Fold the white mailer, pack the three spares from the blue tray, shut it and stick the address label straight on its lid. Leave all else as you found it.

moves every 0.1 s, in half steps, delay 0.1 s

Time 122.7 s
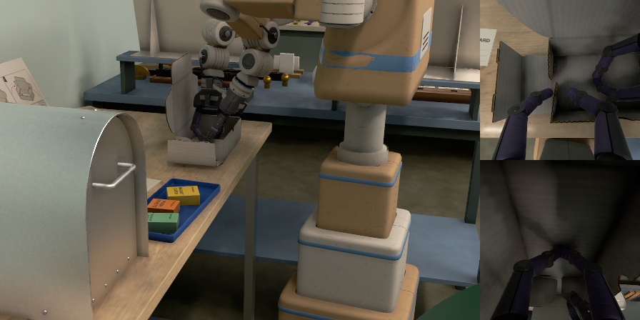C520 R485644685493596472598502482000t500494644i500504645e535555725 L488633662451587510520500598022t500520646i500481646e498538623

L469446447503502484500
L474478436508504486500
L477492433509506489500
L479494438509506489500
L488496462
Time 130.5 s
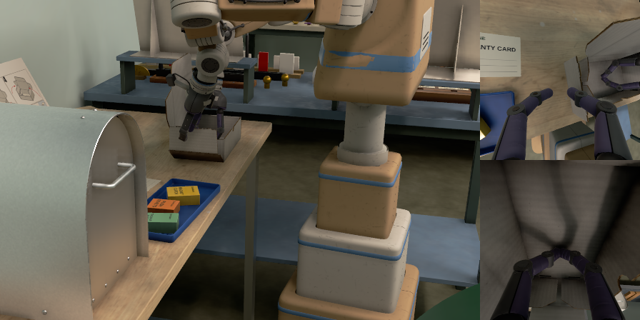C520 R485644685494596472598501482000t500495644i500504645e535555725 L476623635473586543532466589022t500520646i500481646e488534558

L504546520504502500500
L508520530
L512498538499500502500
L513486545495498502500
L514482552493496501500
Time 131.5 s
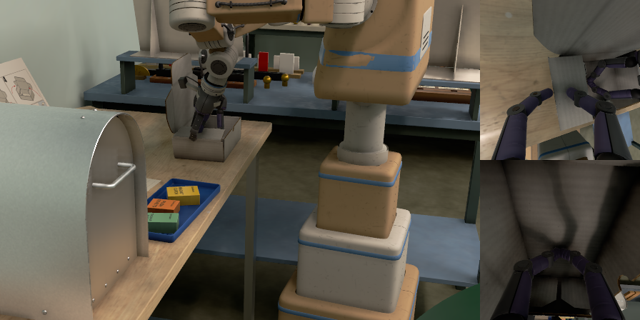C520 R485644685494596472598501482000t500495644i500504645e535555724 L481628658472588539531470590021t500519646i500481646e485540583

L507514529485492513500e515498590
L501518513477486527500i500501501
L491518511476484535500
L484518511478484539500
L481518509486486537500
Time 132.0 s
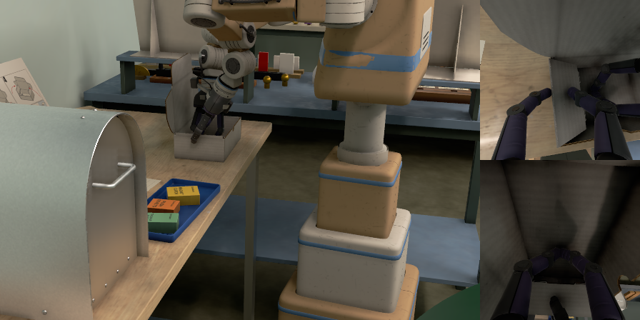C520 R485644685494596472598501482000t500494644i500504645e535555724 L480633663452585521525491596025t500521647i500479647e490541609

L477520507492490533500t500499500i500503499
L475522506499494528500i500504499
L478522505502498525500i500505499
L482520501504500521500i500505499
L486518498503500517500t500499500i500506499e512534503
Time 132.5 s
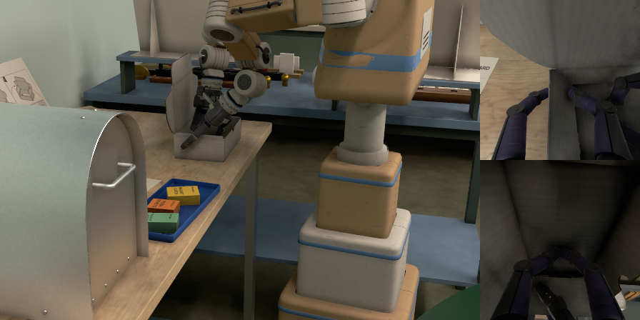C520 R485644685494596472598502482000t500494644i500504645e535555724 L474638665430570514520500598025t500520647i500479647e500551624

L490512498i500506498e502524495
Lt500498499e498508495
hold
hold
L499500497501500503500t500494498i500509497
L500502496t500484494i500522491e499512493
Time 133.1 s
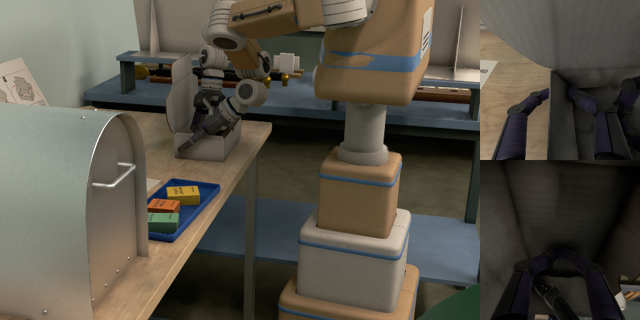C520 R485644685494596472598502482000t500494644i500504645e535555725 L472640665426566515520500598023t500520646i500481646e502555624

L498502495501500503500t500475488i500534482e497514488
L498500495t500472486i500537479e495510487
L500498496
Li500533481
Li500532482
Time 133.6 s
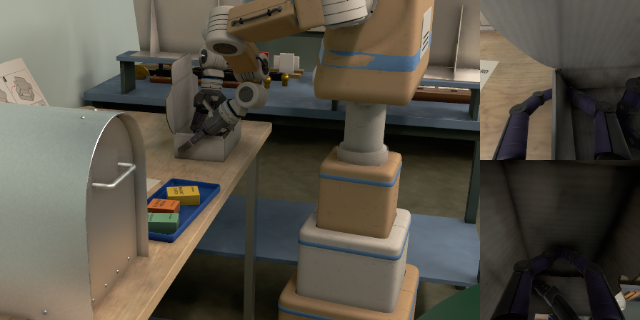C520 R485644685494596472598501483000t500495644i500504645e535555725 L471641664425564515520500598014t500517645i500487644e501558622

hold
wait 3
L502496496
hold
hold
L503500499501500507500t500477489i500528485
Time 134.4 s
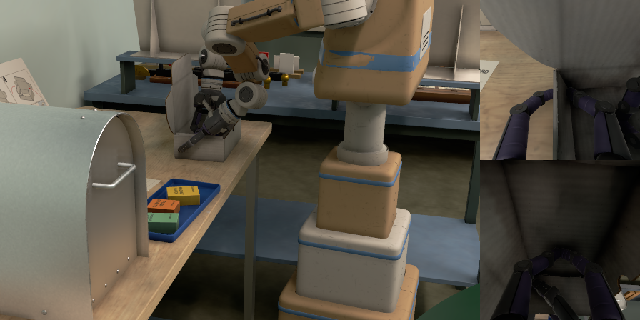C520 R485644685494596472598501483000t500495644i500504645e535555725 L471641664425564515520500598013t500517645i500487644e501558622

L503502499504500515500t500482492i500522490e518532504
L503506499503500517500t500485494i500517493
L503510499502500514500t500487495i500514495e516534498
L503512499t500489496i500512496e510528493
L503516499t500490496i500511496e503518493
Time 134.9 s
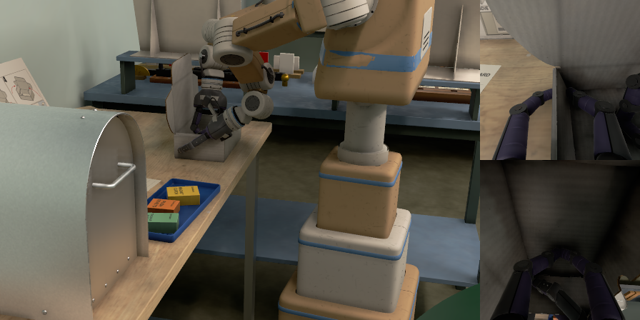C520 R485644685493596472598502482000t500494644i500504645e535555724 L471641664418555517520501598013t500516645i500486645e504564623

L502520496t500492497e503514493
L502522496i500511496e505516494
L502524496t500495498e507520494
L502524496i500510497e507520494
L502524496t500497499
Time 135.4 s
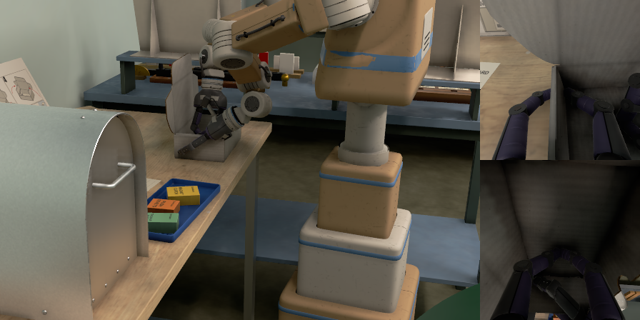C520 R486644685493596472598502482000t500494644i500504645e535555724 L471642664420558515519501598011t500513644i500485645e504566620

Li500510497
hold
hold
L500520496t500499500i500510497
L500520496i500509497e510522493
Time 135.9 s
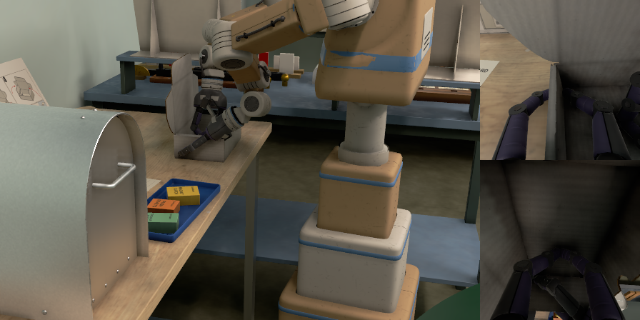C520 R486644685493596472598502482000t500494644i500504645e535555724 L471643664420559514519502598010t500511643i500485645e503566620

Lt500501500i500508497
L501520494
Li500508498
hold
Li500507498
L500520496
L500522496
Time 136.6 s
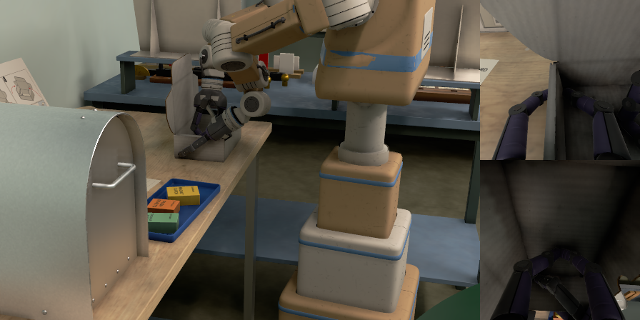C520 R486644685493596472598502482000t500494644i500504645e535555724 L472644664421560514519502598012t500512643i500484646e503567619

hold
hold
L499522493
L499524493
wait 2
R500500500500500500500 L500500500500500500500
hold
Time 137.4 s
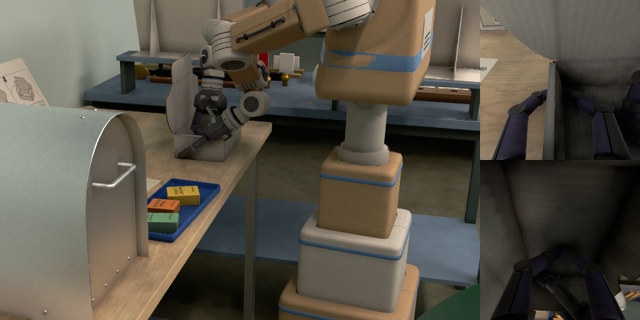C520 R486644685493596472598502482000t500494644i500504645e535555724 L472644664422560514519502598012t500512643i500483646e503567619

R501500498 Lt500499500i500508497
Lt500498500i500506498
hold
Rt500524486i500464475
R510508498501500498500t500519490i500471482 L504510495506504511500t500498499
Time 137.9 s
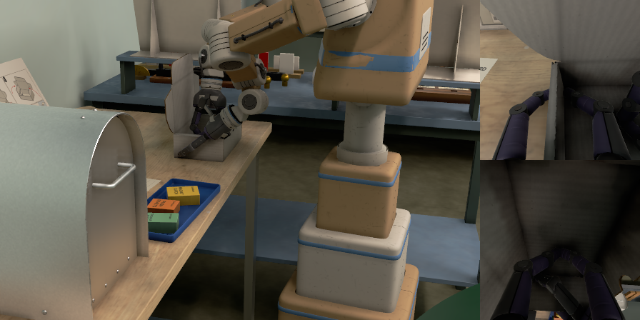C520 R485644685493596472598502482000t500495644i500504645e535555725 L471644665423562513518502598010t500513644i500486645e503566619

R514518498502500496500t500516493i500476487 L504522491510506522500i500507498e509530489
R516522498502500495500t500513494i500480490 L505526489509506519500t500498500i500508498e510532487
Rt500511496i500483492 L502526486506504516500t500499500
R511524500t500510496i500485493 L502524486
Rt500509497i500487494 L502524486508506517500
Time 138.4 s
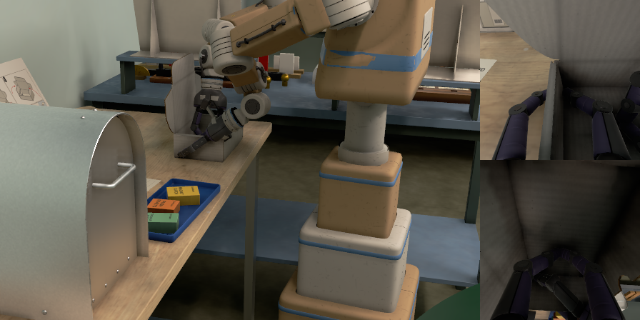C520 R486644685494596472598501482000t500494645i500504645e535555723 L471644665420559514518501598011t500512644i500484646e503569618

Rt500508497i500487495
Rt500507498i500488496 Lt500498499i500510497
Ri500489496 L501516487508510517500t500490496i500520491
L503508488508514512500t500482491i500532483
Rt500506498 L501502487506514507500t500479488i500536478
L503498488504512500500t500479489i500537478
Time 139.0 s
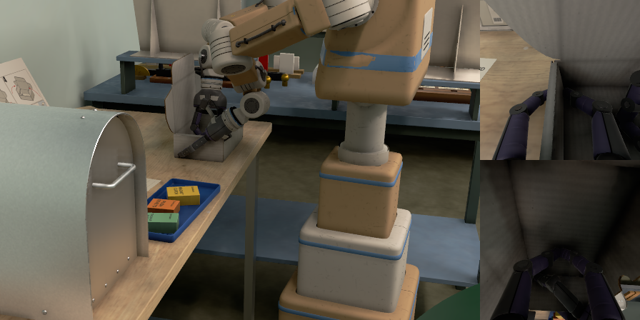C520 R485644685494596472598501482000t500494645i500505645e535555723 L471644665421560514519501598008t500510644i500485646e502568617

Ri500489497 L503494493504510495500i500536478
L502492495504510491500
L503492497503508493500t500480489i500534479
L503494497t500479488i500533479
hold
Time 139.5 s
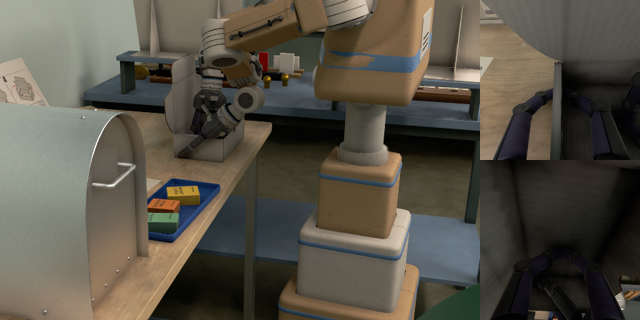C520 R486644685495596472598500482000t500495644i500505645e535555723 L471644664427567517522500598003t500509644i500489645e499564615

hold
hold
L503496497501500507500t500482490i500530481
L503496497504500515500t500485493i500525486
L505498498505500518500t500488494i500522488
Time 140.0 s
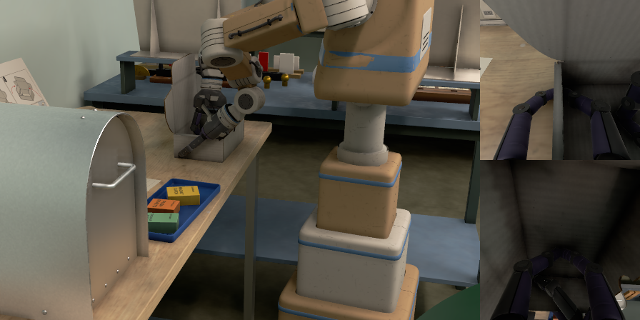C520 R486644685495596472598500482000t500495644i500505645e535555723 L471644664426565518523500597003t500509644i500489645e499564615

L505500498504500520500t500490495i500519490
L505506498504500520500t500491495i500517491
L505510498504502520500t500492496i500515493
L507514499504502520500
L505518498t500493497i500515493
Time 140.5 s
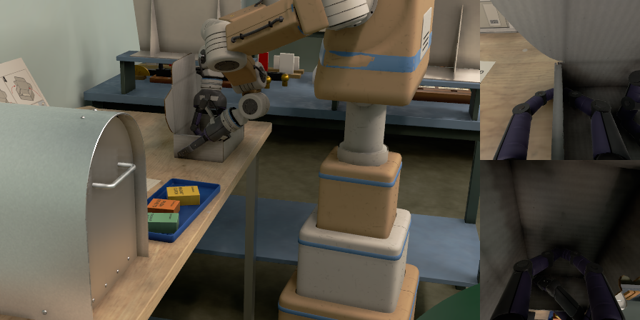C520 R486644685495596472598501482000t500494644i500505645e535555723 L471643664422559519523499597004t500510644i500489646e500566616

Li500514493
Lt500494497
Li500514494
hold
hold
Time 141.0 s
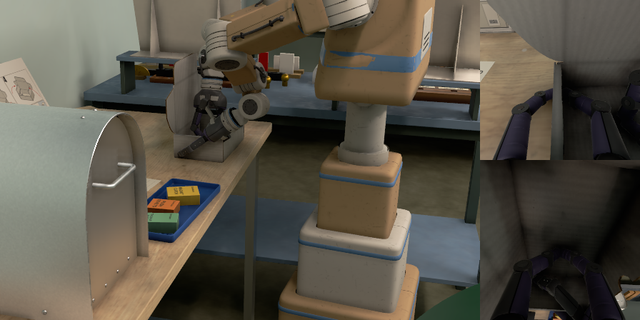C520 R486644685494596472598501482000t500494644i500505645e535555723 L471644664422559519523499597004t500510644i500488645e500566616

R510510502t500503500i500493498 L506512496i500513494
R510492502t500494501i500503500 L506506496
R509460504t500486501i500514501 L506502496
R506422501t500485501i500516501 L506500496t500494498
R505404498i500514501 L505502489
